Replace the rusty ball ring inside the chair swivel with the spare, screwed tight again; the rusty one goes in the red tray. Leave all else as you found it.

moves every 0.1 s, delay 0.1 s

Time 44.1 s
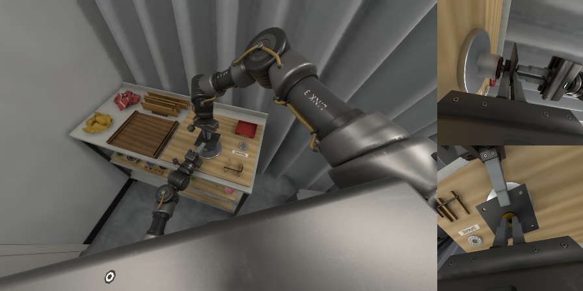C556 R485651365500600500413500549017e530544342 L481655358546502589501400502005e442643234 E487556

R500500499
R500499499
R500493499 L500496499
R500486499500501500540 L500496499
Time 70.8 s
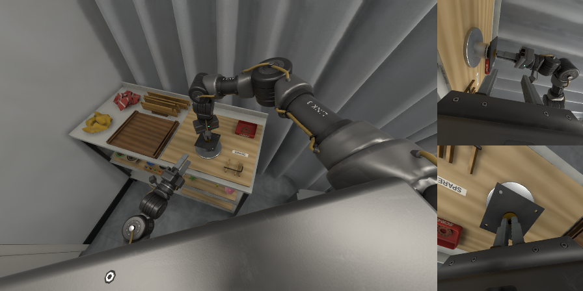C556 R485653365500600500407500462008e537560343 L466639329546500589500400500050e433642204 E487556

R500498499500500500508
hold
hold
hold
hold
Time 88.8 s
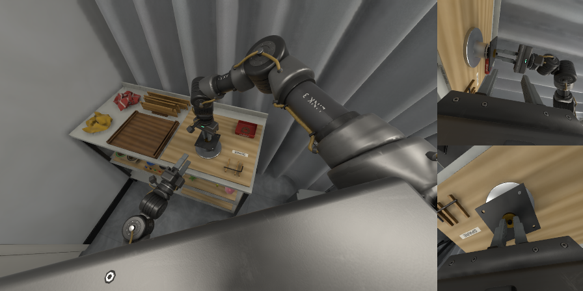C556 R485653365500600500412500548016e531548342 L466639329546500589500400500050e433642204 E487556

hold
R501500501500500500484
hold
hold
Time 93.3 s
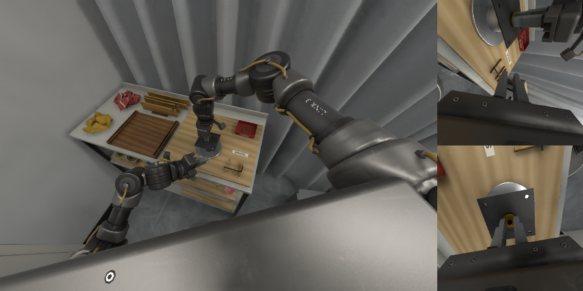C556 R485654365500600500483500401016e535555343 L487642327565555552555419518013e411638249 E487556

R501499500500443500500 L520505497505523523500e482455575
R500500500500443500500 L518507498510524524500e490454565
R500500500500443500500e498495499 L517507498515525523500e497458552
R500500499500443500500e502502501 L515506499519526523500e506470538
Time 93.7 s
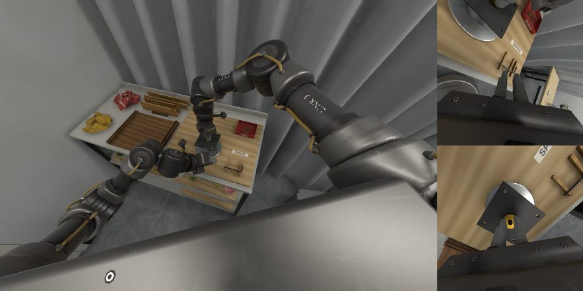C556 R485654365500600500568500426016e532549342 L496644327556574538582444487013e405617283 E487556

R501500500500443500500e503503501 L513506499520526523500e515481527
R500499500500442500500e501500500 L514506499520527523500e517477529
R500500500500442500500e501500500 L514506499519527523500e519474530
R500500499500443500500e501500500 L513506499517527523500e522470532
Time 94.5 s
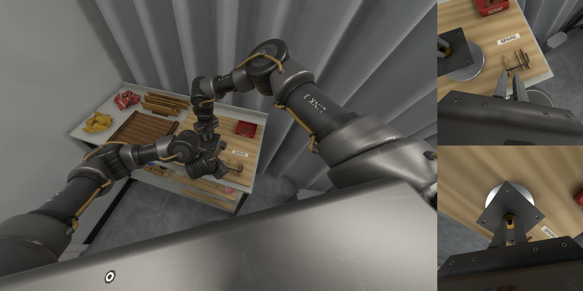C556 R485654365500600500570500571016e532550343 L507650326534583544553521418013e423592308 E487556

R500500500500442500500e500500500 L513506499512529525500e546455522
R500500500499443500500e500499500 L512506500511529525500e547461515
R500499500499443500500e500500500 L512508500509528525500e545473508
R500499500500442500500e500499500 L511511499508526523500
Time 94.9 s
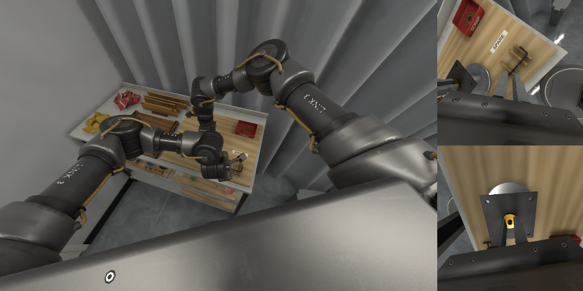C556 R485654365500600500496500600016e532550343 L512652327523586546503547412013e442577314 E487556

R500500500500443500500e498497500 L508517499505519516500
R499500500500444500500e499498500 L504523499503511509500e511514494
R499500500500448500500 L501523499501504504500e502520493
R499500500500456500484 L500517500e499514495
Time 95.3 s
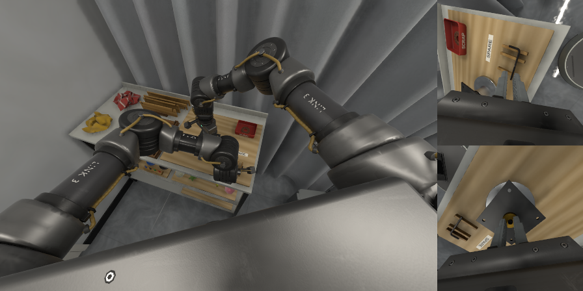C556 R485653365500600500425500567016e531548343 L514660326516587548473550418013e448580312 E487556

R500500499500473500500 L500510500
hold
hold
hold
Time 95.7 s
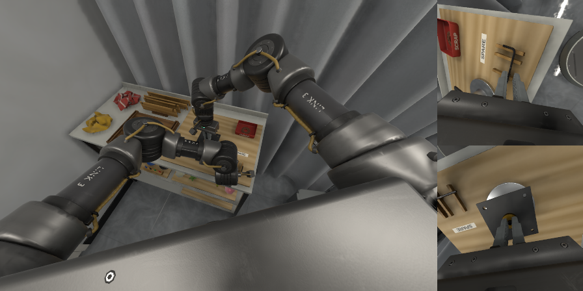C556 R485654365500600500408500539009e531547342 L515664326515587548473550418013e449582312 E487556

hold
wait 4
L500500501
hold
hold
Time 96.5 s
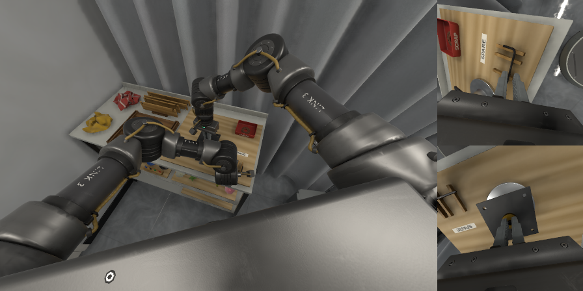C556 R485654365500600500408500539009e531547342 L515664327515587548473550418013e448582312 E487556

hold
R500499500500517500500
R500499500500535500500
R500499500500547500500
R500499500500553500500
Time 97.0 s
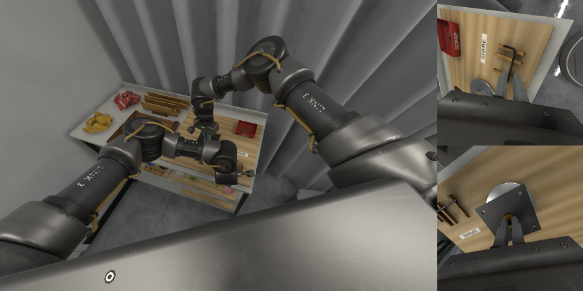C556 R485654365500600500425500566009e532550343 L515664327515587547473550418013e448582312 E487556

R500499500500557500500
R501499500500558500500
R501499500500557500500
R501499500500557500500
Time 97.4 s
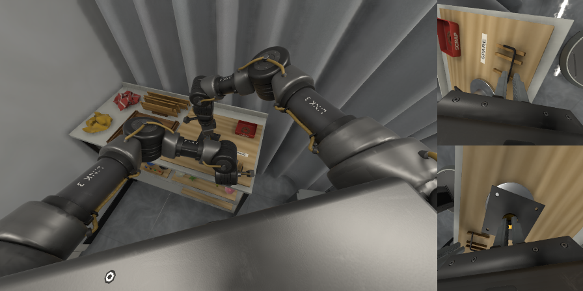C556 R485654365500600500495500600009e535556343 L515664327516587547473550418013e448582312 E487556

R501499500500557500500
R501499500500557500500
R501499500500558500500e502507500
R500499499500558500500e500500500
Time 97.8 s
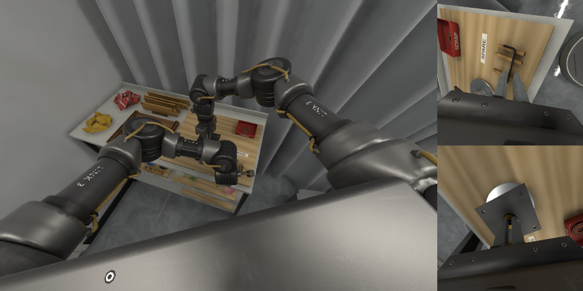C556 R485654365500600500569500573009e537561343 L515664327516587547473550418013e448582312 E487556

R500499499500558500500e500496500
R500499499500557500500
R500499499500557500500e500500500
R500499499500557500500e499496500
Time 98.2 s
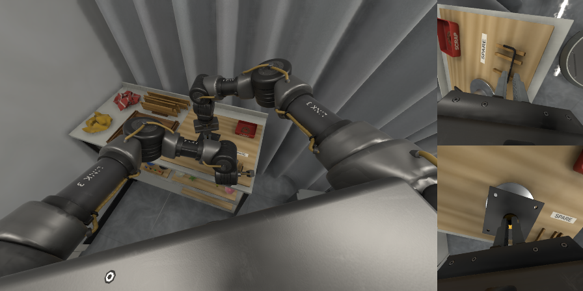C556 R485654365500600500600500499009e537561343 L515664326515587547473550418013e448582312 E487556

R500499499500557500500
R500499499500558500500e501499500
R500499499500557500500e500497500
R500499499500558500500e500499500
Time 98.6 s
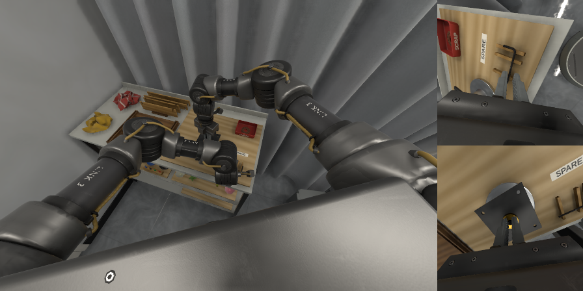C556 R485654365500600500568500427009e537560343 L515664326515587547473550418013e448582311 E487556

R500499499500558500500e500500500
R500499500500557500500e500501500
R500500500500557500500e499501500
R500500500500496500500e499500500
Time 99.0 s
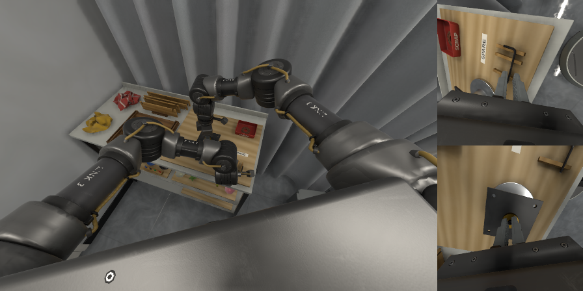C556 R485654365500600500505500400008e537560343 L515664327515587547473550418013e448582312 E487556

R500500500500472500500
hold
hold
hold
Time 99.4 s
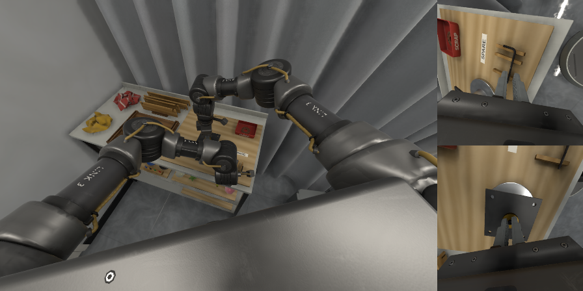C556 R485654365500600500508500400008e537560343 L515664327515587548473550418013e448582312 E487556

R500500500500500500510 L500503502
R500499500500500500508 L500508505
R500495500 L500514508
R500488500 L500517509
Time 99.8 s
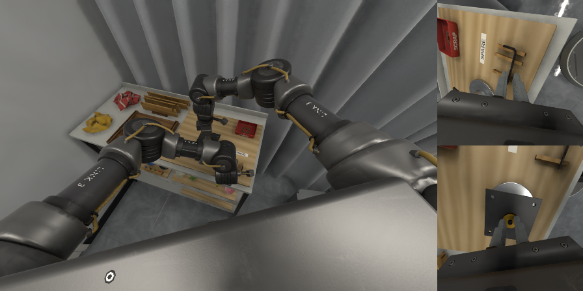C556 R485654365500600500509500400018e536560343 L515666328515587548473550418013e448583311 E487556

R502478499500500501500e507479504 L501515508
R507470498501500503534e519472507 L501511505
R519469497501500508500 L502507503
R530474495502500513500 L502506503500500500487
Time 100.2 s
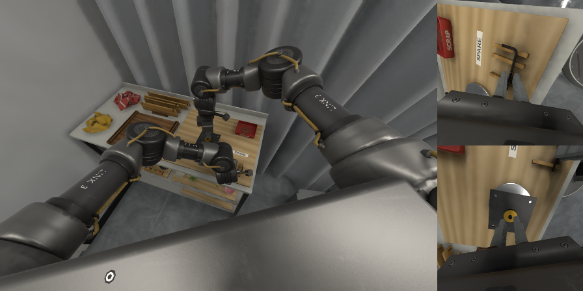C556 R487645365497600501509501400016e541554345 L515672331515587547473550418013e448586310 E487556

R538479495502500516500
R540482495502500518500 L502500501
R540483495502500518500 L500493500
R538483494502500517500 L499485500
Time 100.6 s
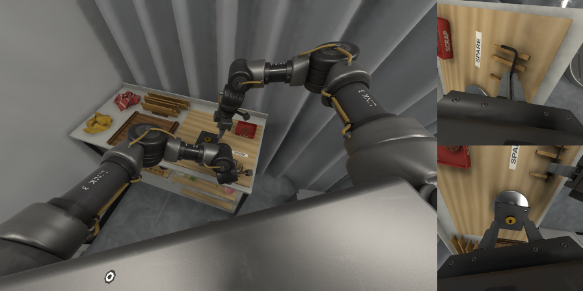C556 R504636362471596505507507401050e580552345 L515673331515587547473550418004e448586310 E487556

R535483494502500516500e572504478 L499471500500499499500
R531486494502499515500e562503476 L499460500500498498500
R523490496501499511500e545504479 L498459502499494495500
R514493498500500507500e527502486 L496464505498489490500
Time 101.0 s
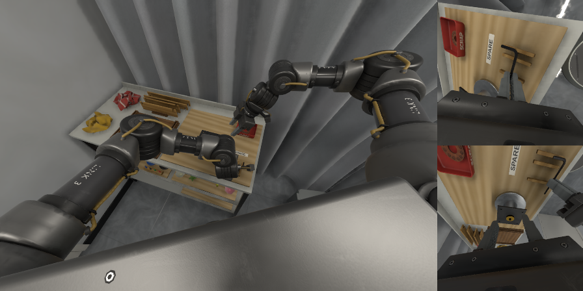C556 R517629360453588508506512401050e606552336 L515658332517586548477550417004e446578313 E487556

R506497499500500503500e511502494 L492472509497481482500
L488478512495473475500
L486484514493469470500
L487488514492469469500
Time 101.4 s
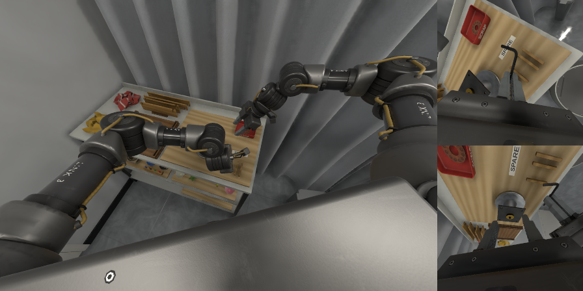C556 R519628360450587508506512401050e609553334 L512649336525583549516546413004e437578314 E487556

L488490513490470469500
L489490513488471469500
L488490513487472468500
L487489513486473468500
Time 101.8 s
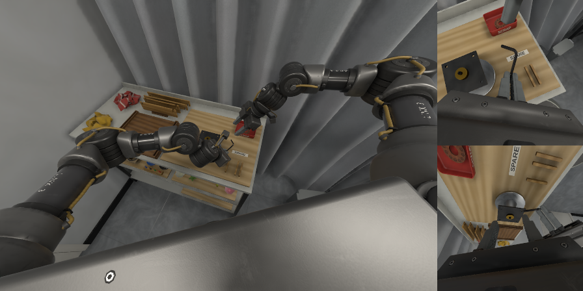C556 R519628360450587508506512401050e609553334 L506645342541576551570509429004e413590306 E487556

L487489513484473469500
L487489513483474468500
L488490513482475469500
L488490513480477469500
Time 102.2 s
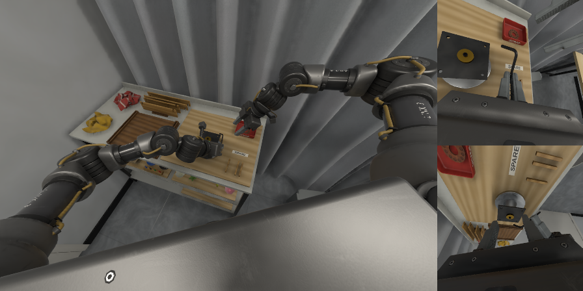C556 R519628360451587508506512401050e609553334 L502641346553568551584466458004e403598299 E487556

L488489513478478468500
L487489513478479469500
L487490513477480470500
L489493512478482472500
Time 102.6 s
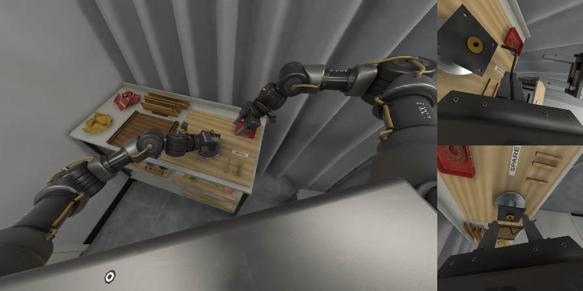C556 R519628360451587508506512401050e609553334 L496636353566556550562422506004e395607288 E487556

L492503508483487479500
L495513505489492487500
L498517502495496494500
L499517501498499498500
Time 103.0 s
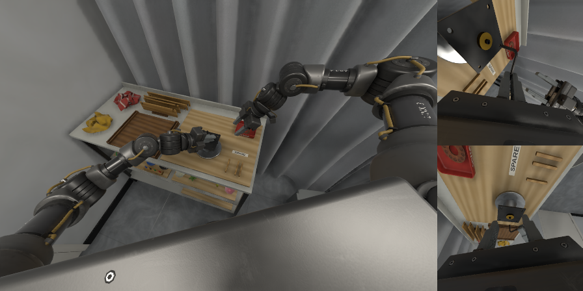C556 R519628360451587508506512401050e609553334 L494640355571550550541414529004e395612282 E487556

L500510500
hold
hold
hold
L501502500500499500500
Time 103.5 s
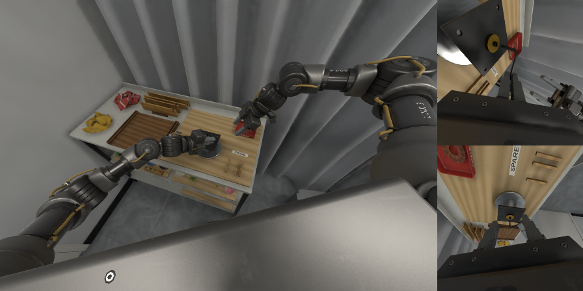C556 R519628360451587508506512401050e609553334 L494642355571550549541413529004e395613282 E487556

L501505500
L501506500500498500500
L500505500
L500504500
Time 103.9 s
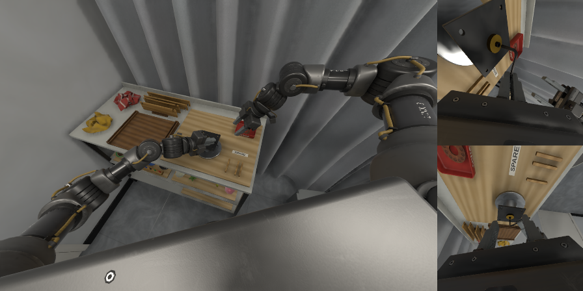C556 R519628360451587508506512401050e609553334 L494644355570550551540413530004e396615280 E487556

L500503500
L500502500
L500502499
hold
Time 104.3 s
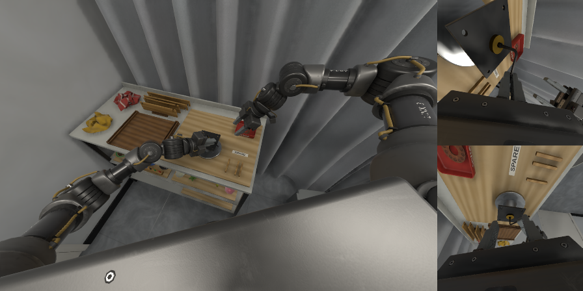C556 R519628360451587508506512401050e609553334 L494645355570550551540413530004e396615280 E487556

L499501499500501500500
L498502498500506500500
L496502497500509500500
L499502499499502500500
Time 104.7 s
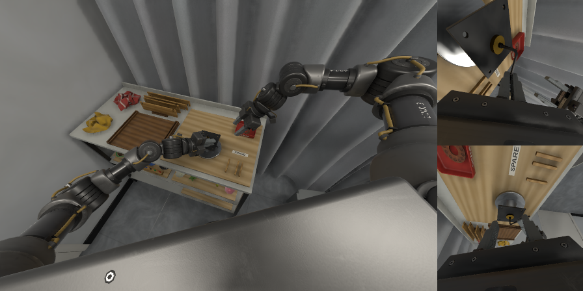C556 R519628360451587508506512401050e609553334 L493646355573550546542413526004e395613281 E487556

L502501502499494500500
L501500500500497500500
L498500498500505500500
L498500498500506500500
